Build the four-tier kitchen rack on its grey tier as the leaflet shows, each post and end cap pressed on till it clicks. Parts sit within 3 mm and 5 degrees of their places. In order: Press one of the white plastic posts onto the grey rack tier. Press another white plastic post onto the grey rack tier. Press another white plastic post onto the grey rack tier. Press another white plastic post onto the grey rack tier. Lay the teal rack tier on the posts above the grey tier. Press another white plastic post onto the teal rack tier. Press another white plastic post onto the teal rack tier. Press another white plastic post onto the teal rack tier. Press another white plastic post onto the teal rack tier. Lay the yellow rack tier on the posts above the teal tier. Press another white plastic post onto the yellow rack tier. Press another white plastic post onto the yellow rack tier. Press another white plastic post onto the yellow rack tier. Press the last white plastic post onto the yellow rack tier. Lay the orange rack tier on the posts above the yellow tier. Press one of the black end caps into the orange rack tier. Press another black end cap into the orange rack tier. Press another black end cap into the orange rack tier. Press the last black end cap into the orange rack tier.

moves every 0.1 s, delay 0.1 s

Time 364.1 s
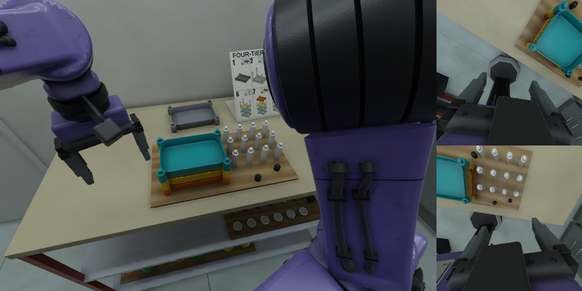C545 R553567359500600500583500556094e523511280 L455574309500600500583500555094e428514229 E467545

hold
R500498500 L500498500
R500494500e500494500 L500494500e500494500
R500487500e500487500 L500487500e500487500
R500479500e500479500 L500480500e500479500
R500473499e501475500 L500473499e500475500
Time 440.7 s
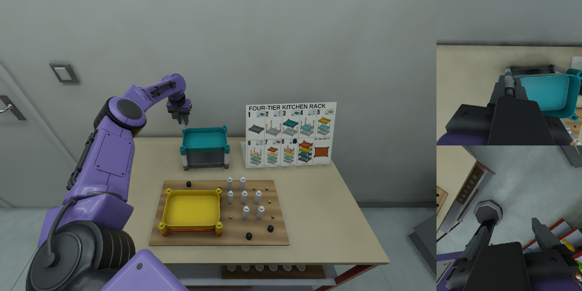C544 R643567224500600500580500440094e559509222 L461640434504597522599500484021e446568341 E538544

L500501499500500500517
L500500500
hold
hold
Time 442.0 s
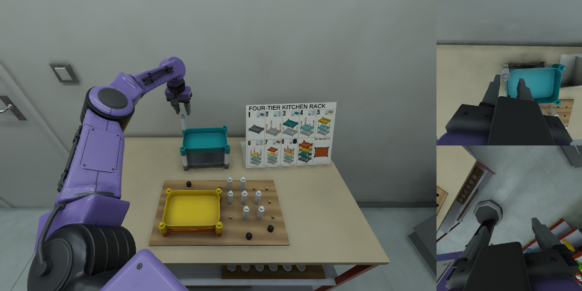C544 R643568225500600500580500440094e559509222 L465621429504598521599500484038e438556337 E538544

L542511447494500501500e484485490
L543520447494500501500e490490493
L542524448494500501500e496493496
L541526448494500501500e502493498
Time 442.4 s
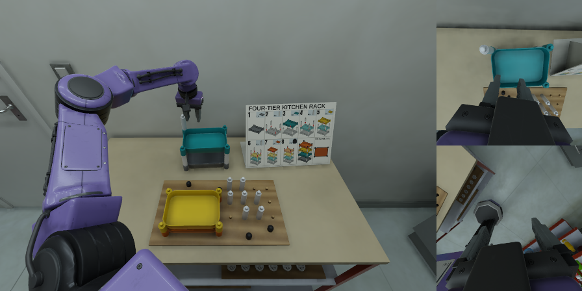C544 R643568225500600500580500440094e559509222 L479624412503599516599500484038e434552334 E538544

L541526448494500501500e507494500
L542526448494500501500e512495502
L541527449494500501500
L541529449494500500500
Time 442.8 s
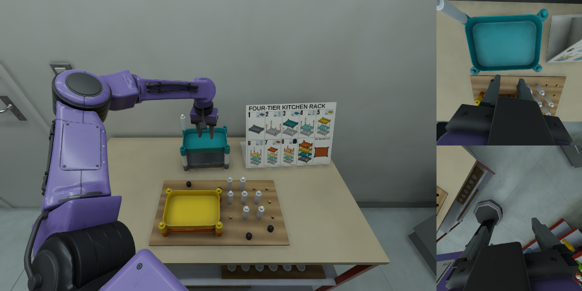C544 R643568225500600500580500440094e559509222 L493632395501599510599501484038e438550334 E538544

L540530450494500500500
L538533452494500500500e526501506
L535537456495500500500e527505507
L531540461495500500500e528510508
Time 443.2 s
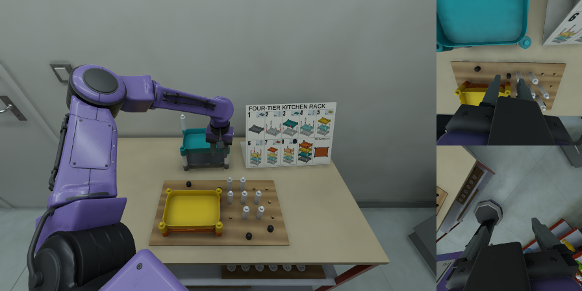C544 R643568225500600500580500440094e559509222 L508644377500600503599500484038e446549336 E538544

L523536472e524511507
L513529483e517511506
L505518493
hold
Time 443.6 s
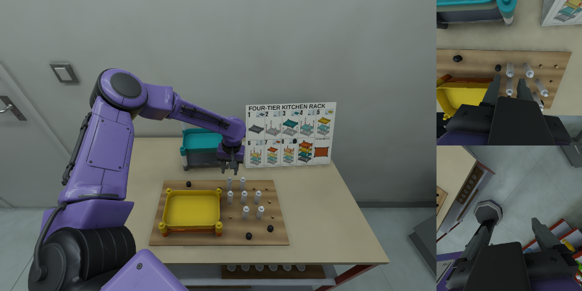C544 R643568225500600500580500440094e559509222 L514654370500600500599500485038e453552338 E538544

hold
hold
hold
L501506500
